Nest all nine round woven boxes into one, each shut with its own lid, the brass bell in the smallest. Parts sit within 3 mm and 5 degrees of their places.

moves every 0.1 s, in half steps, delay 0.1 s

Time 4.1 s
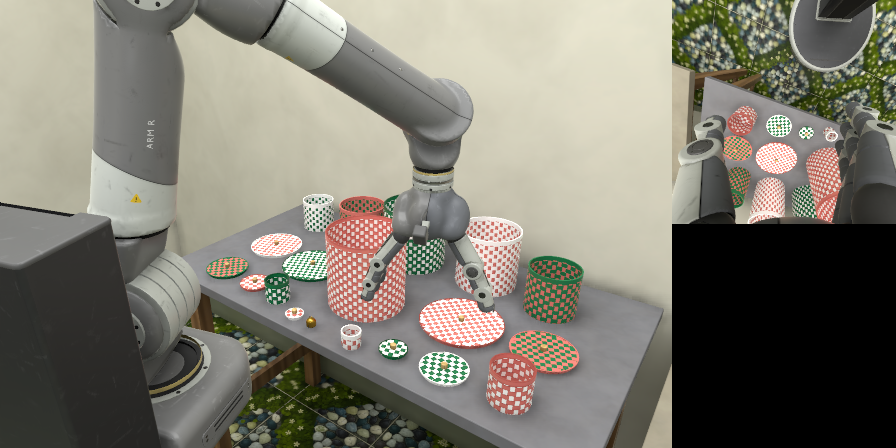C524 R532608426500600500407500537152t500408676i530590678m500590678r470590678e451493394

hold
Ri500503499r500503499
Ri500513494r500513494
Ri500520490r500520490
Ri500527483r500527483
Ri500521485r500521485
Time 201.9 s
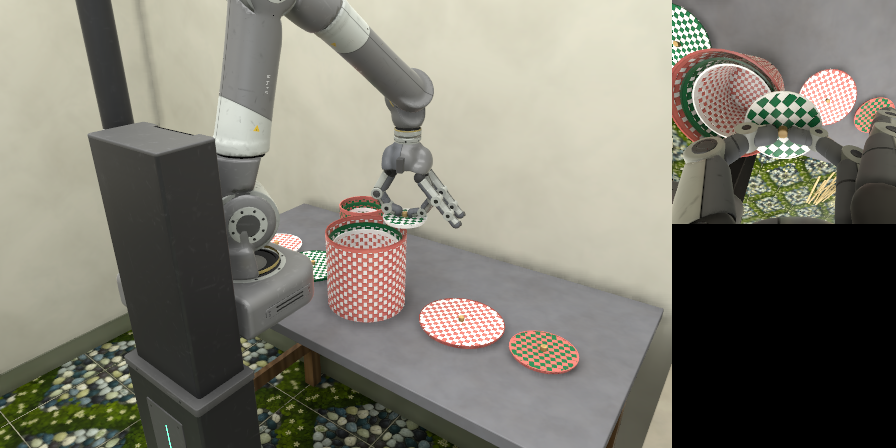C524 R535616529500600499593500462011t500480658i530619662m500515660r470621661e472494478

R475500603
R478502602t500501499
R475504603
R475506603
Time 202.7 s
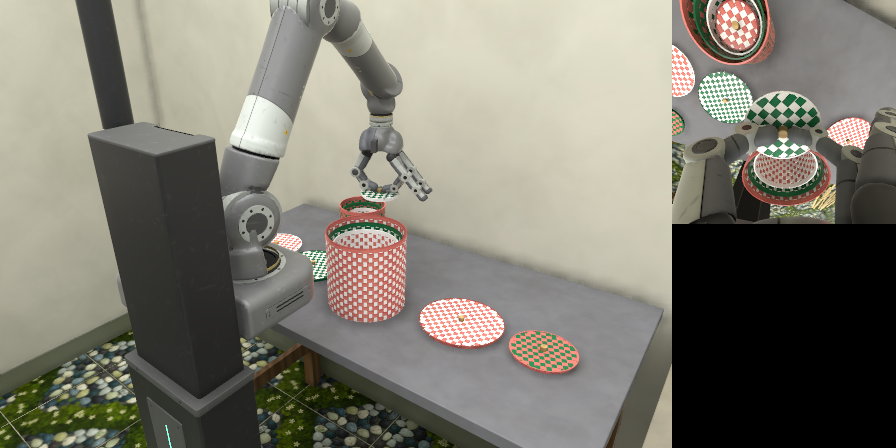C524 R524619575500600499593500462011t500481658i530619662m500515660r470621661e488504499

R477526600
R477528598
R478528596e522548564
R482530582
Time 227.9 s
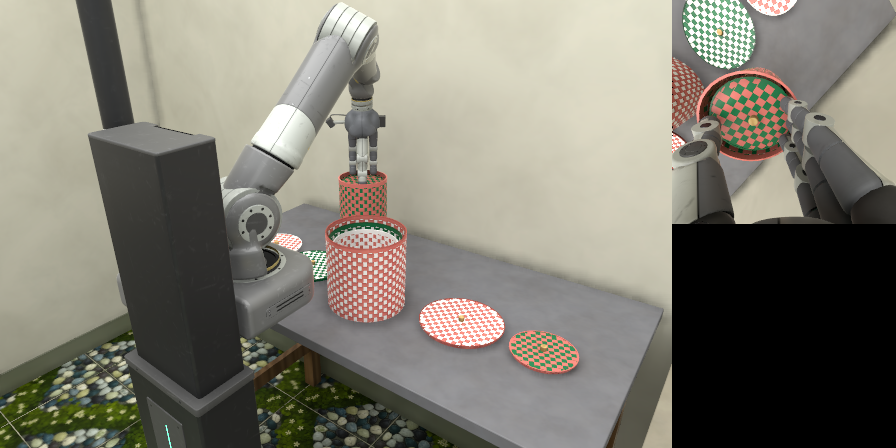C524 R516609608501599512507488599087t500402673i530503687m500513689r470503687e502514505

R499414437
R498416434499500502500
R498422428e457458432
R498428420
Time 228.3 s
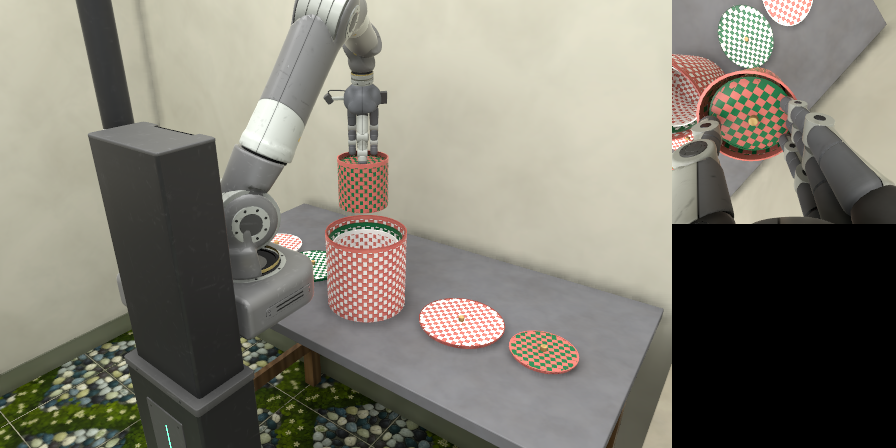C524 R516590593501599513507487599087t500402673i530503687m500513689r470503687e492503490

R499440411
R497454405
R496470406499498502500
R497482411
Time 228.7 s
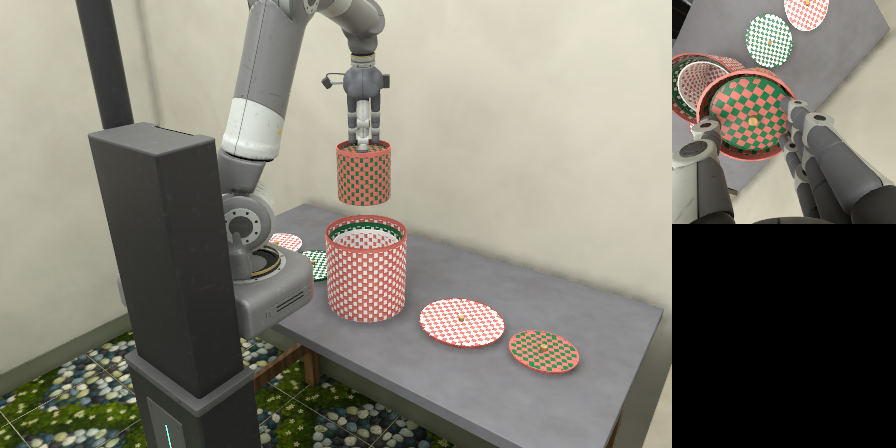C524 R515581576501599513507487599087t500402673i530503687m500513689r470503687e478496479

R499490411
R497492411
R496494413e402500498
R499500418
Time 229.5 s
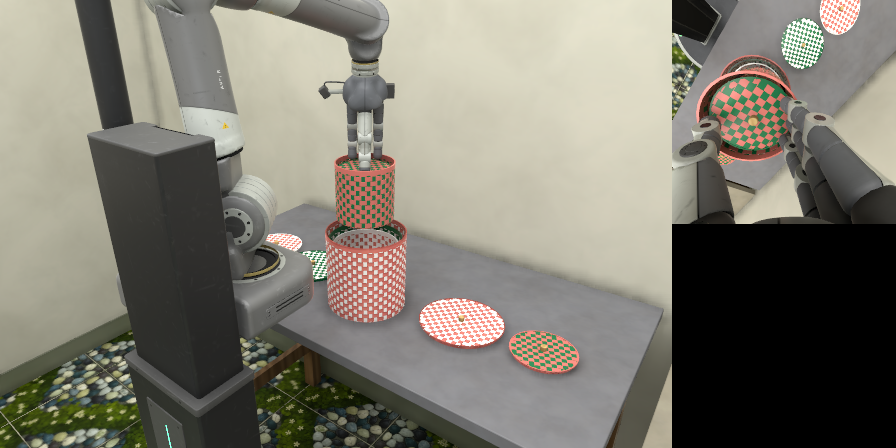C524 R514583542500599515506486599087t500402673i530503687m500513689r470503687e437493474

R502522494
R501514498
R500506500
hold
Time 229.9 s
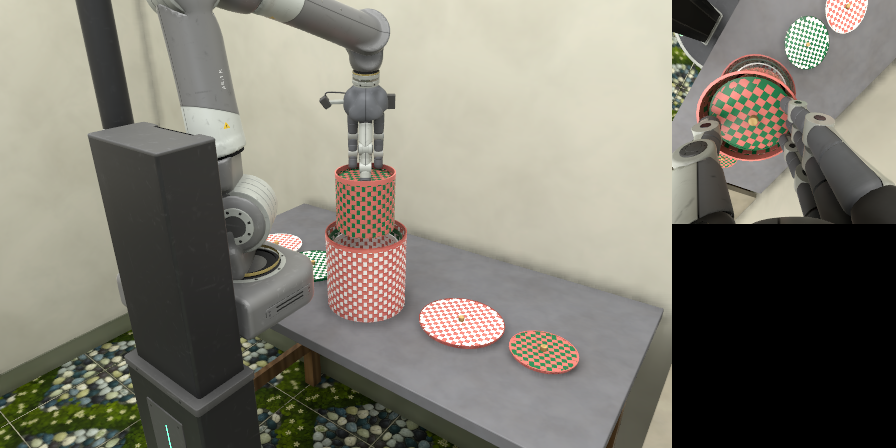C524 R514587542500599514506486599087t500402673i530503687m500513689r470503687e438493474

hold
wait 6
R501514498
R499528497
R498536499
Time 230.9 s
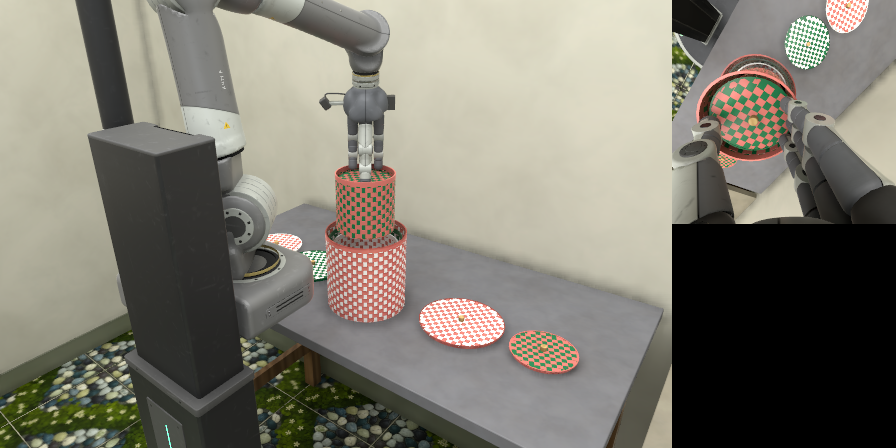C524 R514589541500599514506486599087t500402673i530503687m500513689r470503687e440493474

R500538500502500501500
R500540500
R501542498
R501550498
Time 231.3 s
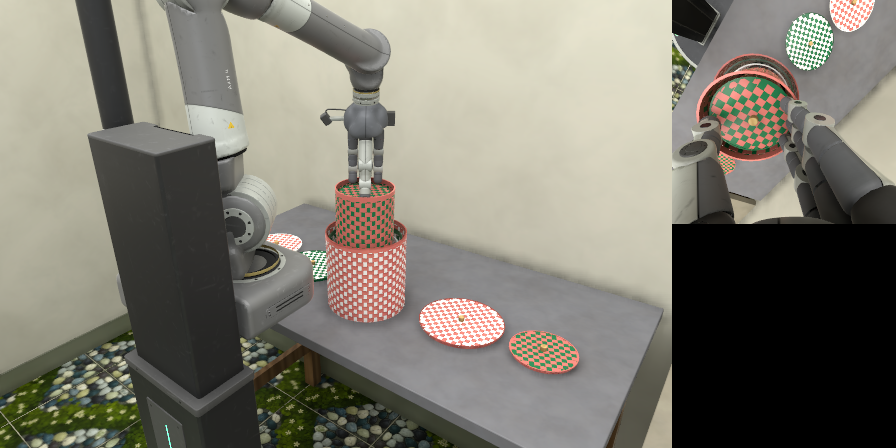C524 R514598541499599515506485599087t500402673i530503687m500513689r470503687e444492474

R500558500
R501566498
R501570498
R501570498
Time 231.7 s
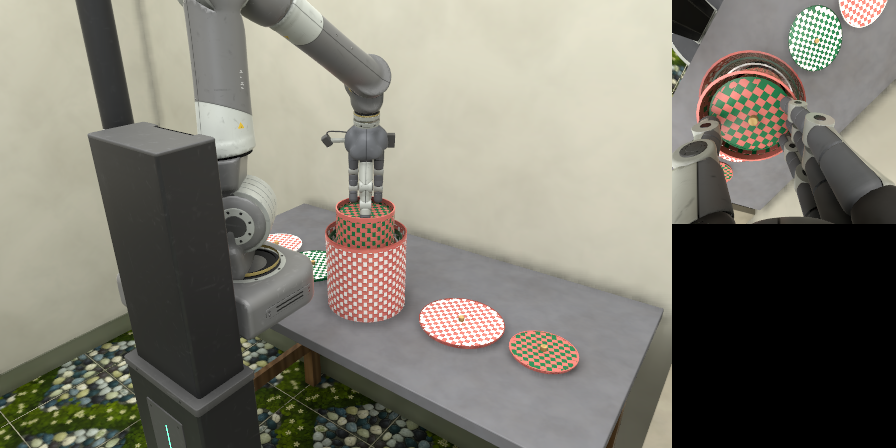C524 R514613541499599515506485599087t500402673i530503687m500513689r470503687e455492474

R501570498
R499568497
R499562497e572510498
R501546498e558510497
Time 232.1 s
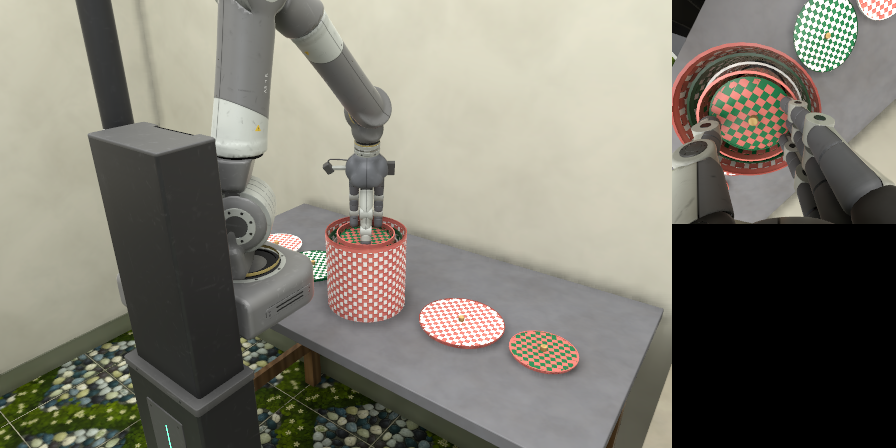C524 R514627541499599515506485599087t500402673i530503687m500513689r470503687e467493474

R501528498e533508502
R498514499e514504502
R500506500e506502502
R501502498
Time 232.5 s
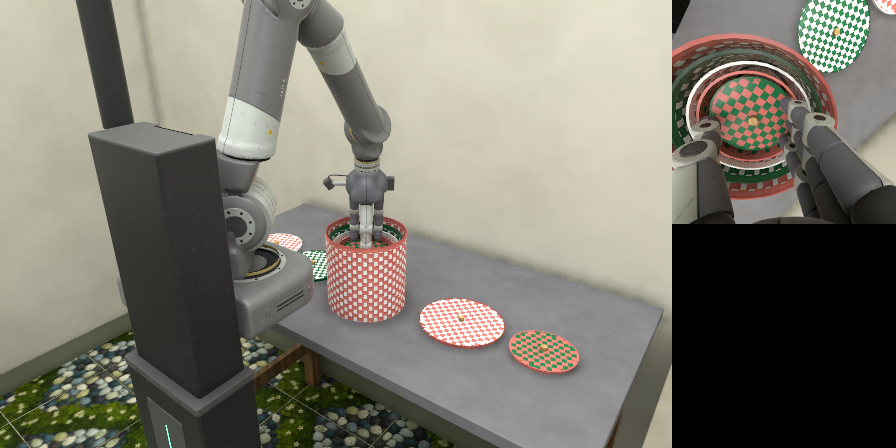C524 R514634541499599515506485599087t500402673i530503687m500513689r470503687e477495474

hold
R500498500
hold
hold
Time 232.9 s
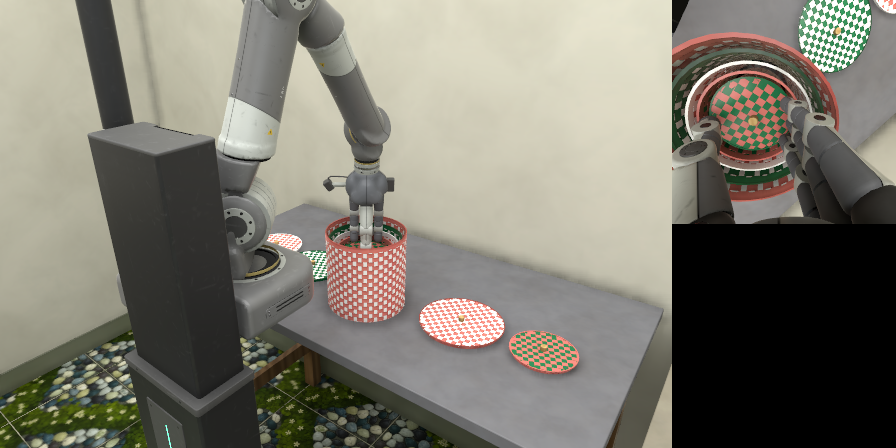C524 R514635541500599515506485599087t500402673i530503687m500513689r470503687e477495474

hold
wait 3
R500504500
R500508500
hold
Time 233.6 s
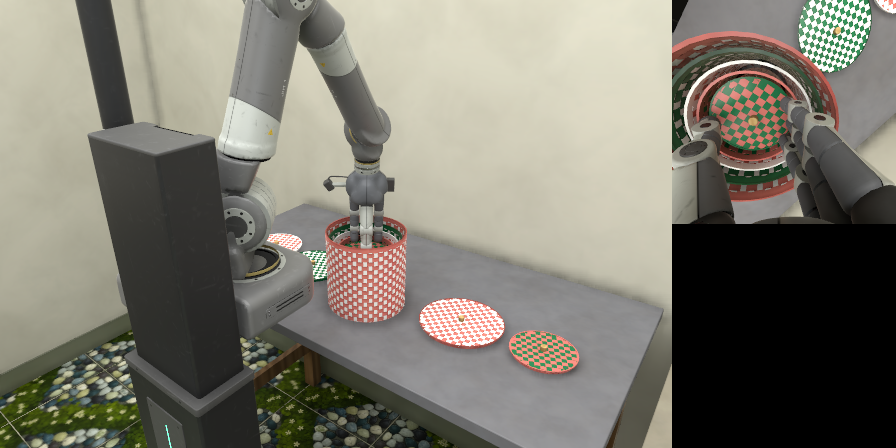C524 R514636541499599515506485599087t500402673i530503687m500513689r470503687e478495474

hold
hold
Rt500501501
Ri500506502m500504501r500506502
Rt500501501
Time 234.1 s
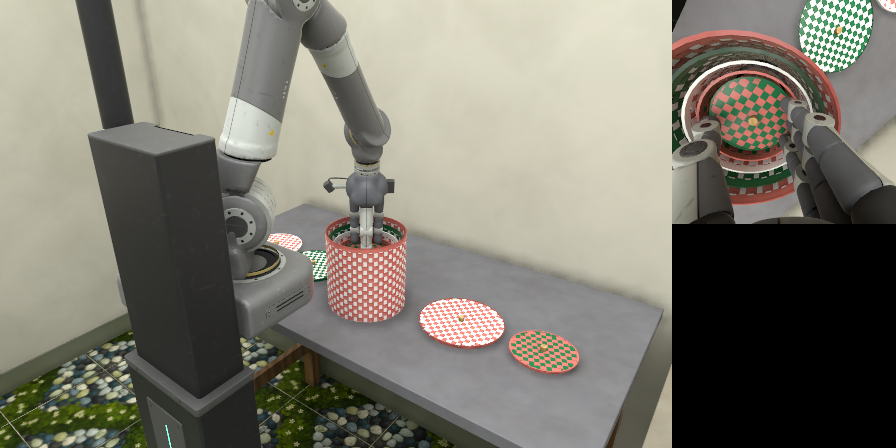C524 R515636541499599515507485599087t500403673i530504687m500513689r470504688e478495474

R500500500t500497499i501502500r499502500
Rt500497499i501502500
Rr500503501
Rt500499500i500503501
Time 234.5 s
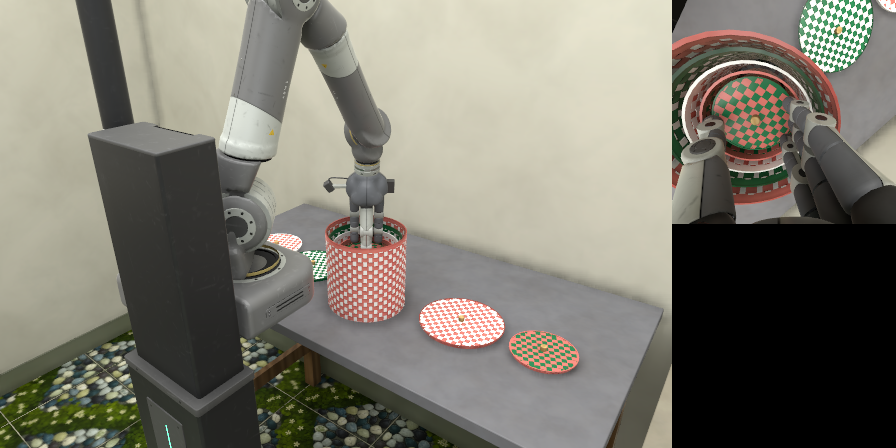C524 R515636541499599515506485599088t500405675i530507688m500516690r470503687e478495474

hold
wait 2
Ri500502500
hold
hold
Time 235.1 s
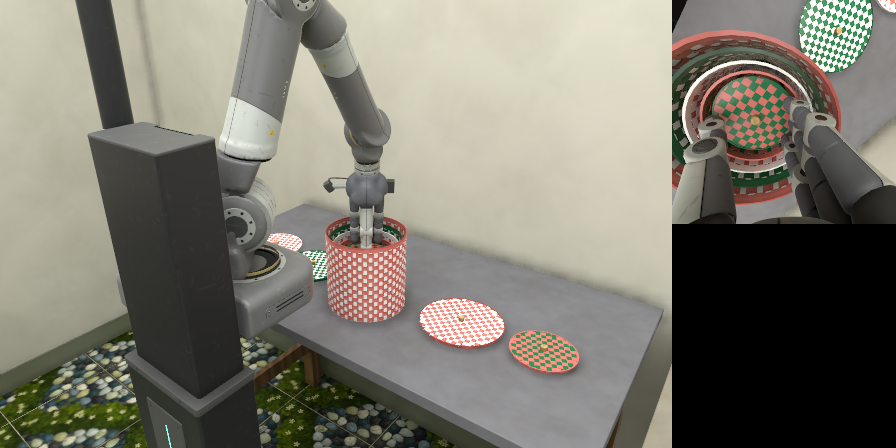C524 R515636541499599515506485599087t500405676i530507688m500516690r470506688e478495474

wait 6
R500498500
R500488500
R500476500
R498468499
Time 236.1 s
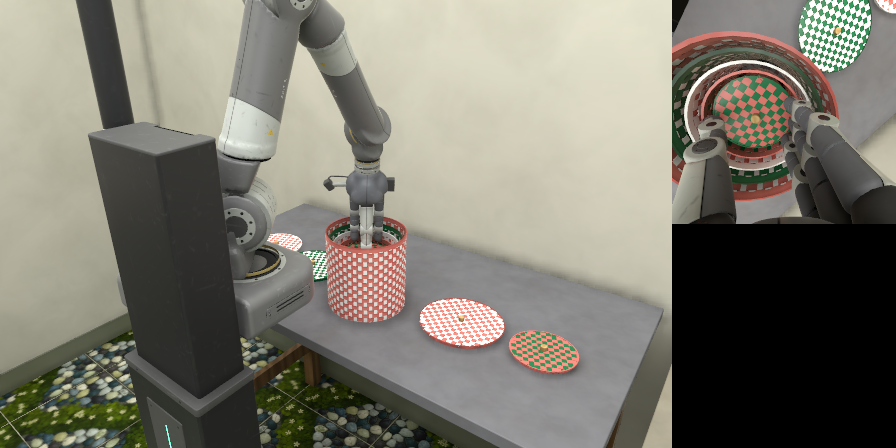C524 R515633541500599515507485599088t500405675i530508688m500516690r470507688e475494474

R498462499
R500452500
R500446500
R500456500
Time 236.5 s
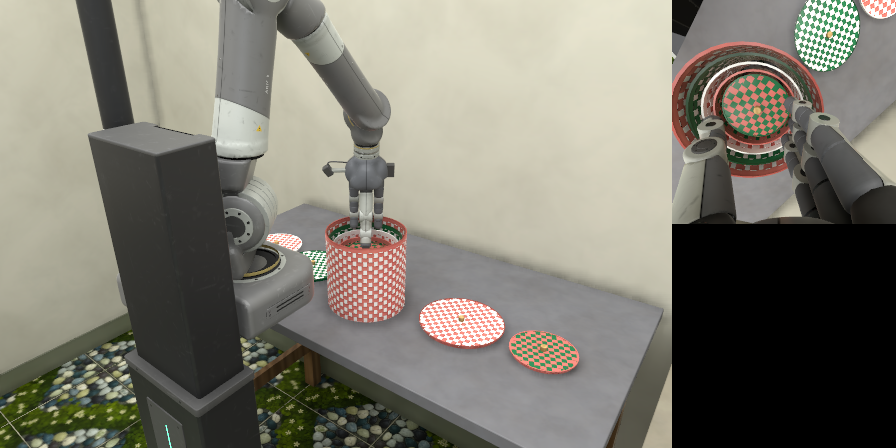C524 R514624541500599515507485599088t500404675i530509688m500516690r470507689e466493473

R500472500
R502486501
R502492501
hold
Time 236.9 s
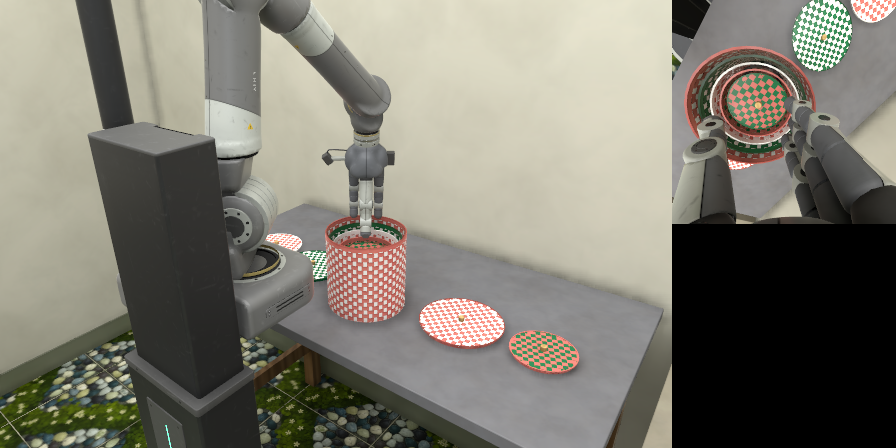C524 R514618541500599515506485599089t500404675i530509688m500516690r470507689e458492474

hold
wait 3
Ri500507501m500505501r500509502
Rt500501500i500537503m500523501r500539503
Rt500502501i500579492m500548497r500581492
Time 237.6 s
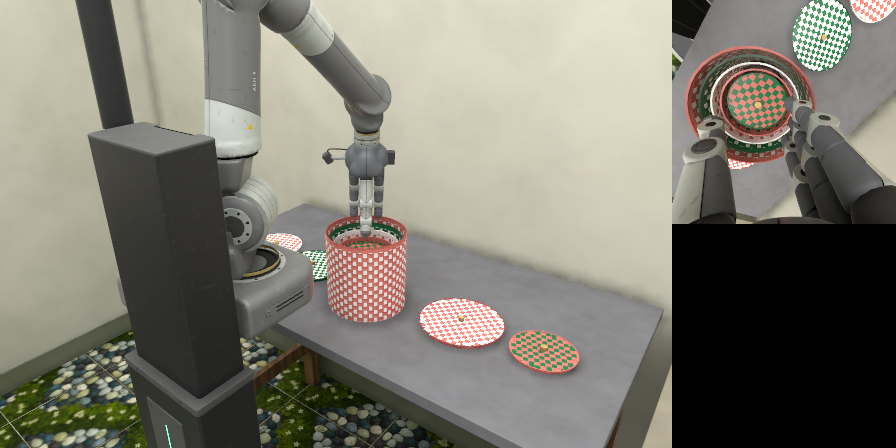C524 R515618541499599515506485599092t500404675i530513689m500520691r470512690e458492474

Ri500594476m500558491r500593477
Ri500577467m500555487r500576470
Ri500544474m500533489
Rm500518492r500517488
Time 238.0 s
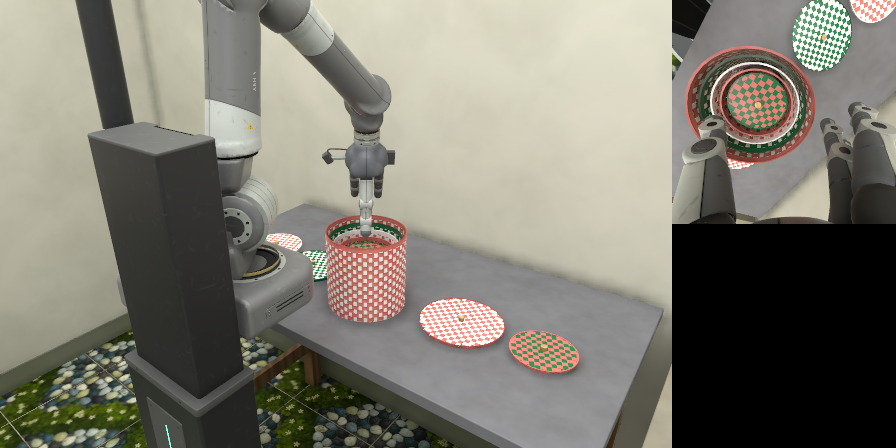C524 R514618541499599515506485599149t500406676i530612667m500579684r470610669e458492474

Ri500507494r500505495
Rt500500499r500505496
R501492498t500509500m500493499r500508493
R503474497t500512500i500501499m500489500
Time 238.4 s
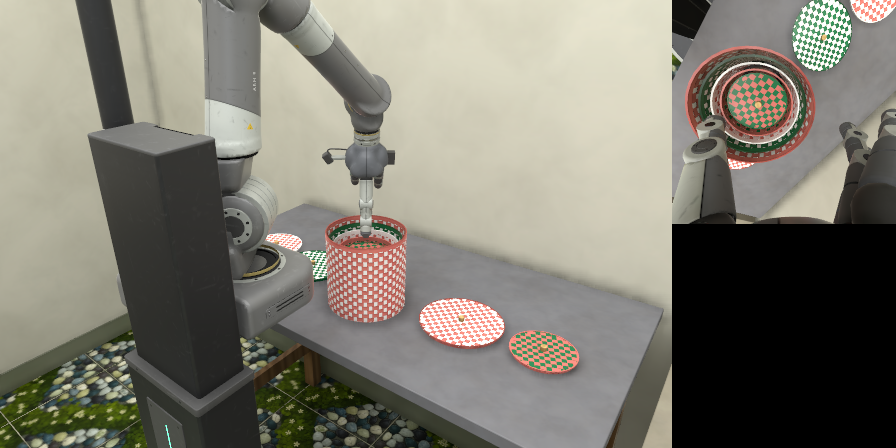C524 R514618541499599515506485599152t500408676i530624658m500589678r470618663e457492474

R516464488498502499500t500511499m500489499
R536464474t500509499m500489500
R560476458497504501500t500507499m500489500
R576494445496506501500t500507500m500488500
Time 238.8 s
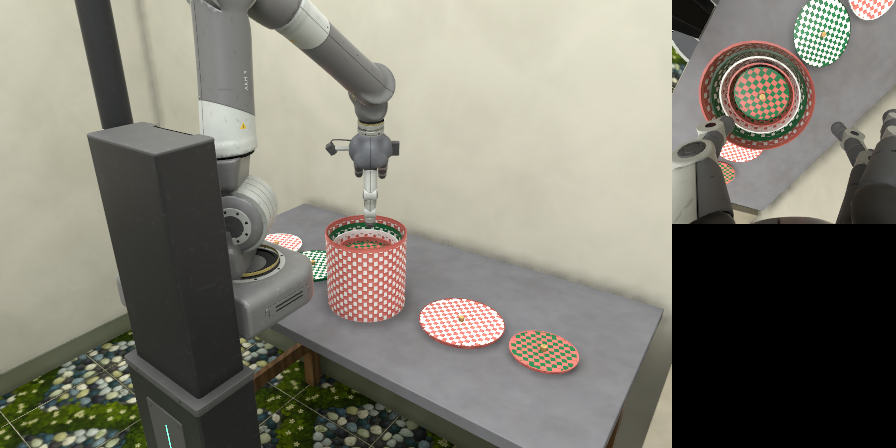C524 R520611536500599514508486599128t500422676i530624657m500574678r470622660e455492474

R584506441496506501500t500507500m500489500
R585512439496506501500t500507500m500488500
R583516438496506499500t500508500m500488500
R582522440494506498500t500508500m500488500
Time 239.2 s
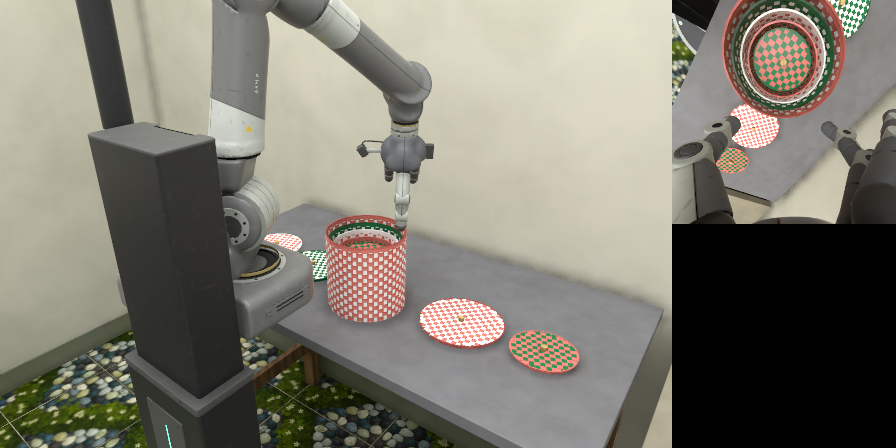C524 R536612525499599511512489599109t500429676i530624657m500561678r470622660e465493471

R581528442494506498500t500509500m500488498e574516473
R581536444496506499500t500509499m500488492
R577542443496506499500t500509500m500488487
R574548446496504499500t500510500m500488485
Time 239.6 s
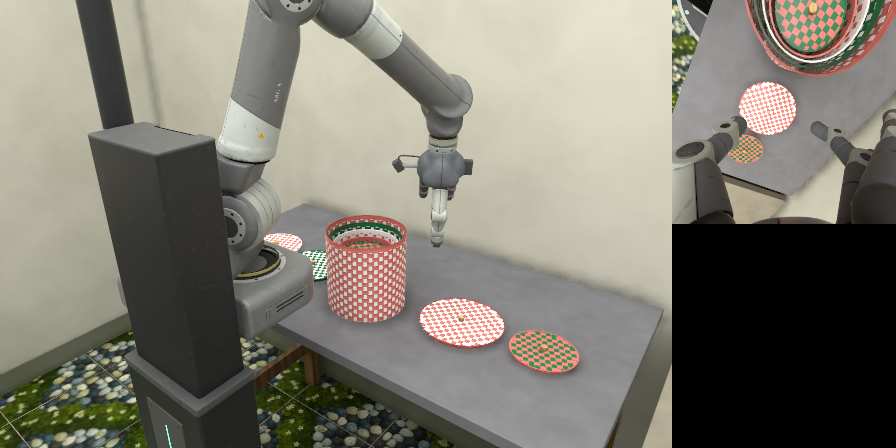C524 R557619510500600508517492598080t500439676i530624657m500542673r470622660e486498464

R573552448497504497500t500510500m500489490
R573554448497504497500t500510498m500490495
R573554450494506498500t500512490m500491498
R573554450t500512486
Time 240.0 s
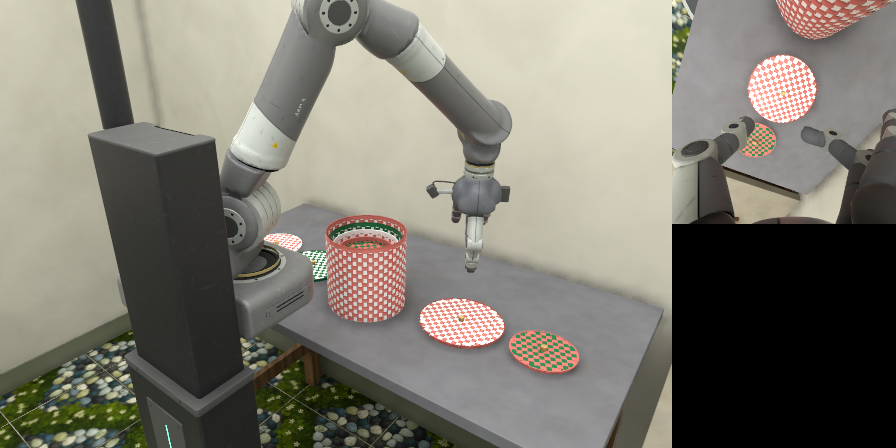C524 R571629499500600506519494598057t500449676i530624657m500530661r470622660e498503461

R573554450496504499500t500511485m500495500
R571554447496506499500t500510490e563548480
R571554449497506497500t500508495e561552480
R573554450497504497500t500506499
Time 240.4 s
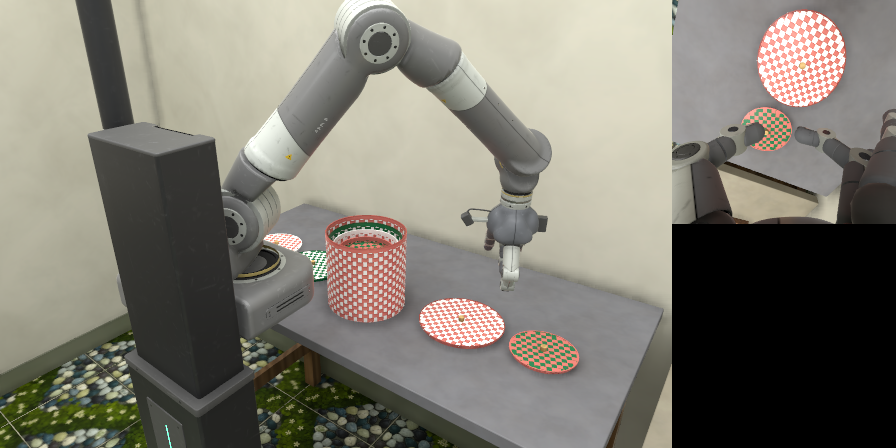C524 R588642487499600503524497597035t500465659i530624657m500523660r470622659e514514456

R567554454496504499500t500505500
R555554465496504499500t500506501
R540554475t500504500i500499501m500497499r500502498
R524550485i500501500m500501500r500503497
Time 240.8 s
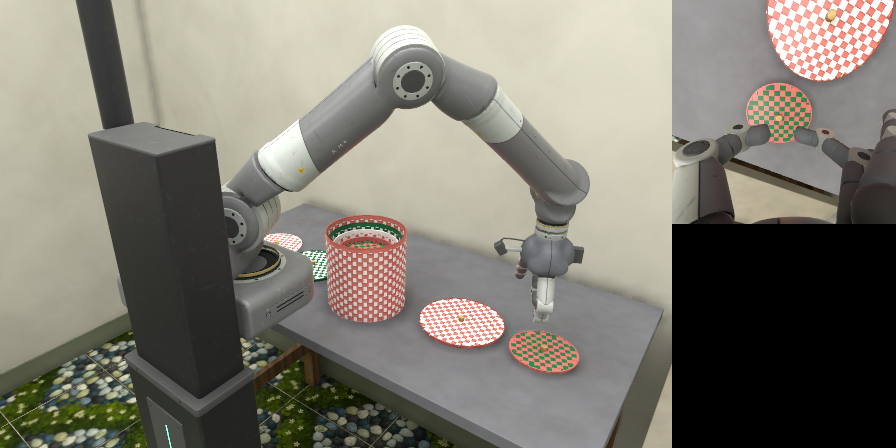C524 R602654476499600500527500596027t500472658i530624657m500522660r470622659e526526454

R513544492t500502499i500499501m500497499r500502498
R506534500t500501500i500500499m500501500r500504496
R501522503t500501500
R500512500i500503497
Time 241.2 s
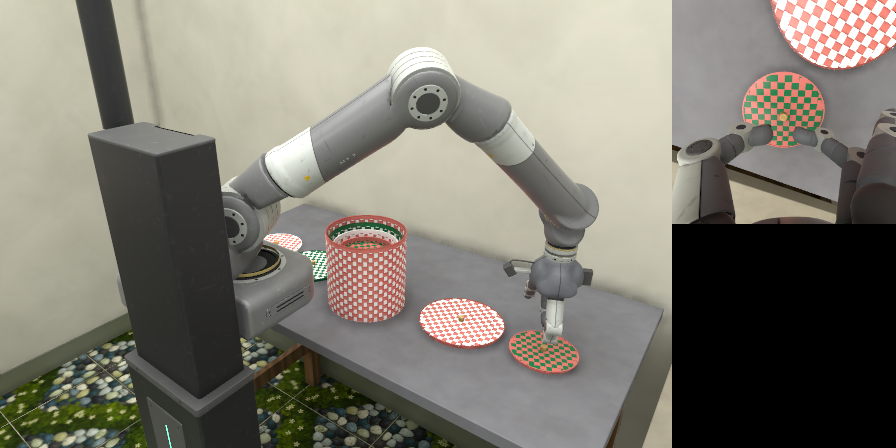C524 R606665474499600500527500596023t500475658i530621660m500521660r470621660e532534453

Ri500503497r500503497
R500500500i500503497
hold
Ri500503497
R500500500i500506495r500503497
hold
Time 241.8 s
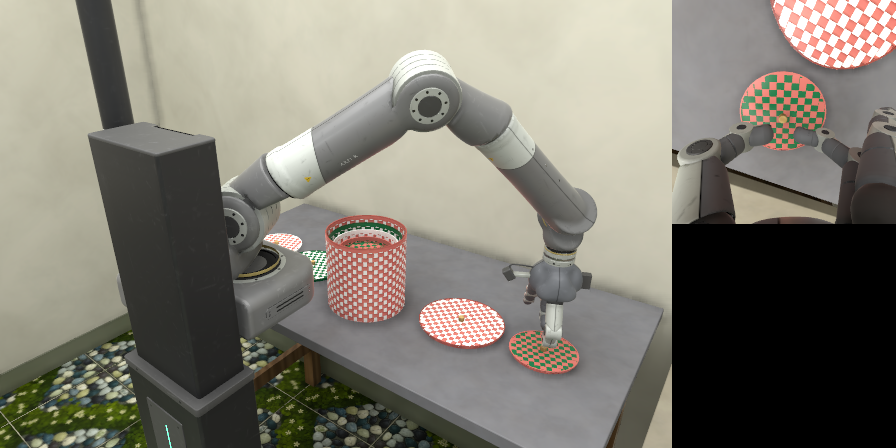C524 R606666474500600500527500596024t500475658i530618663m500522660r470620661e532534453

Ri500505496
Ri500503497r500503497
hold
Rr500503497
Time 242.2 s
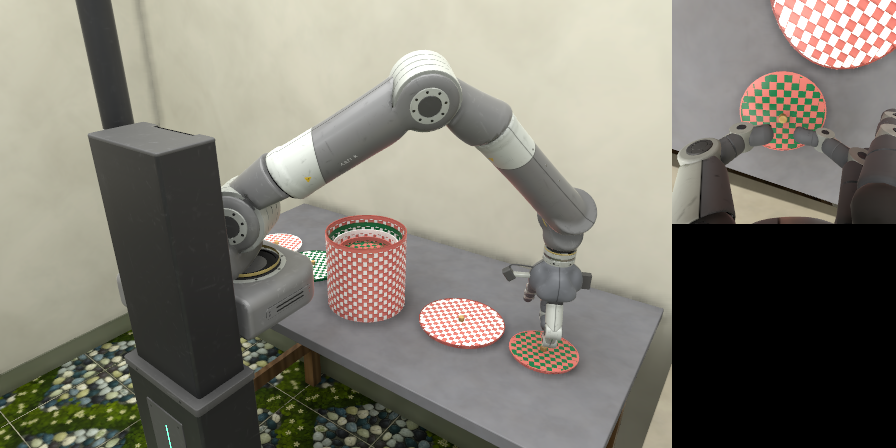C524 R606666474500600500527500596024t500475658i530624658m500522660r470619662e532534453

Rr500503497
Rr500503497
hold
Rr500505496
hold
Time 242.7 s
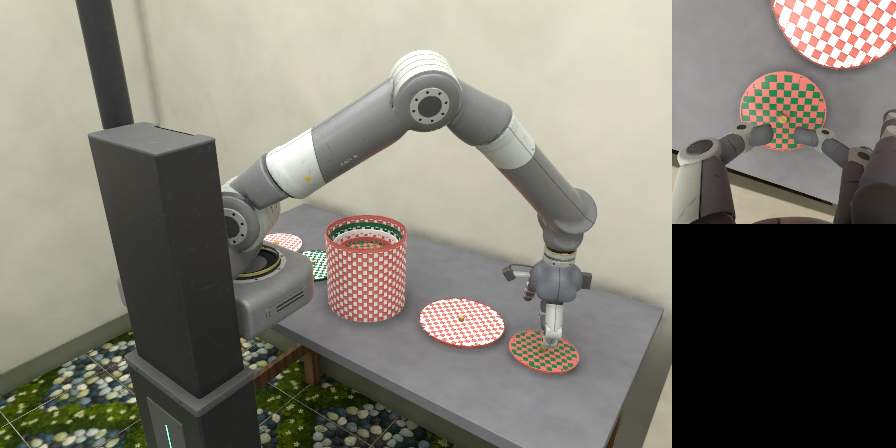C524 R606666474500600500527500596024t500475658i530625657m500522660r470616664e532534453

Rr500506495
R500506500r500505496
R500518500500502500500r500504496
R499524502r500503497
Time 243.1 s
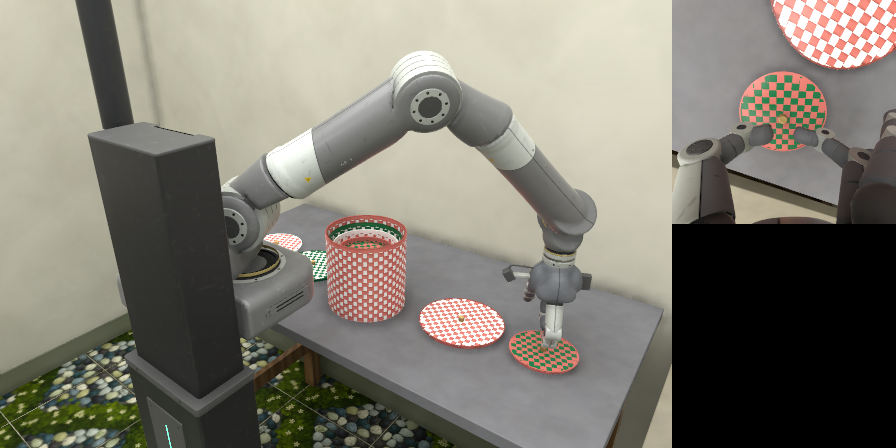C524 R606668474500600500528500596024t500475658i530625657m500522660r470622659e533535453

R499524502
R498522499
R500522500
R500520500
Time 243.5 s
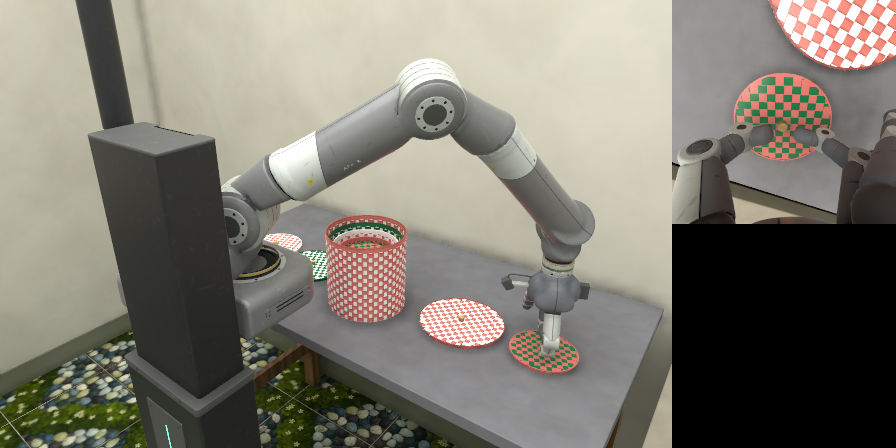C524 R606672474500600500528500596024t500475658i530625657m500522660r470624657e535537453

R499518502
R499514502
R500506500
hold
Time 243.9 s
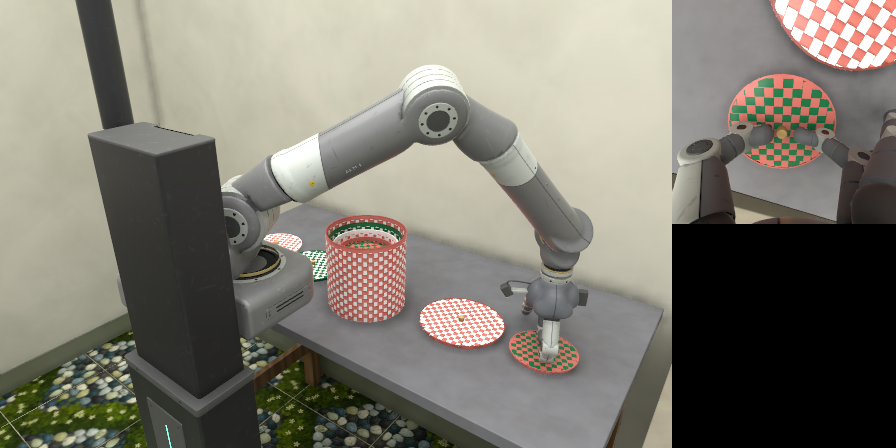C524 R606676474500600500528500596023t500475657i530625657m500522660r470624657e536540454

hold
Rt500505501m500496501
hold
Rm500495500
Rt500504500m500495500
Rm500495500
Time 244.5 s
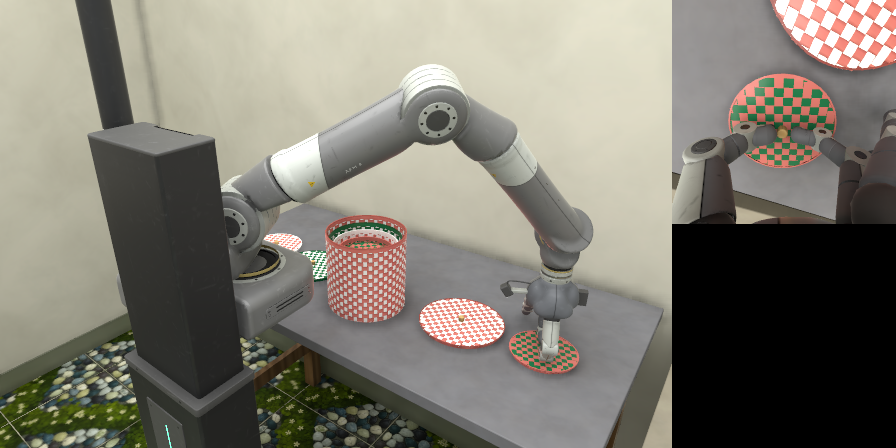C524 R606675474500600500528500596015t500479658i530625657m500518660r470624657e536540454

Rt500503500m500495500
Rt500499500m500499500
Rt500499499i500497503m500499499r500497503
Ri500495505r500495504
Rr500495504
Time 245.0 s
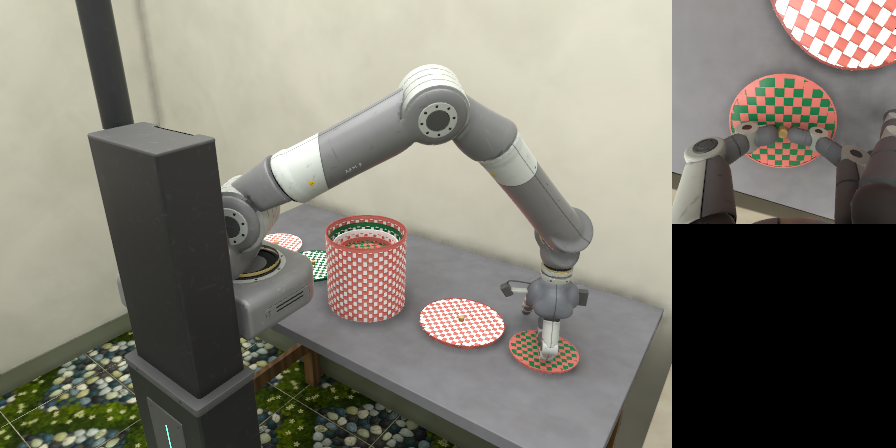C524 R606676474500600500528500596010t500481658i530625657m500515660r470624657e536540454

Rt500501500i500498502m500499500
Rr500497502
hold
R500494500
R500480500
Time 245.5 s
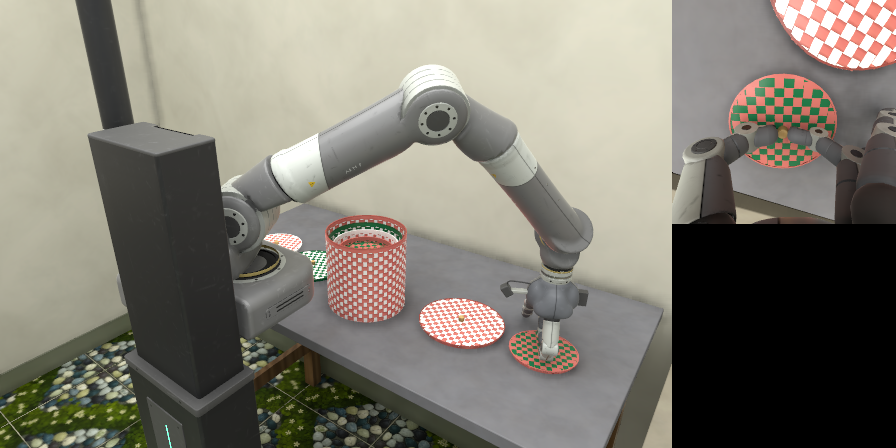C524 R606676474500600500528500596011t500481657i530621661m500515660r470617663e536540454

R499462502
R495444503m500498499
R482436511500496500500
R458432526501490498500
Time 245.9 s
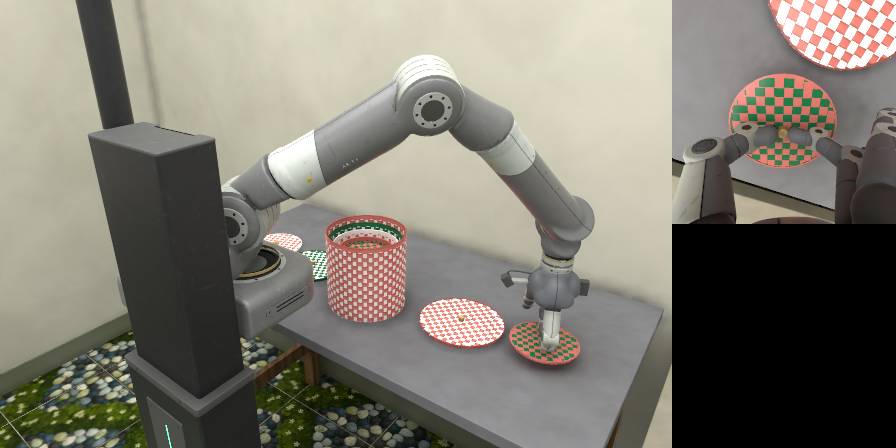C524 R605666475500600500527500596011t500481657i530620661m500515660r470617663e531532454

R435432538503486499500e446434498
R427434544504484501500
R428438542504484501500
R429438545504484501500
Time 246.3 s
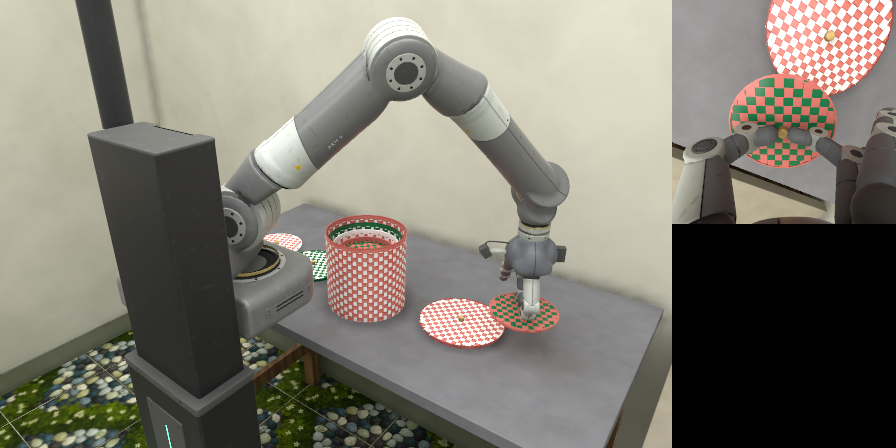C524 R591651483502600502517498599011t500481657i530620661m500514660r470617663e517517454

R427436546504484501500
R427438546503482503500
R427438544503482503500
R428438546504484501500
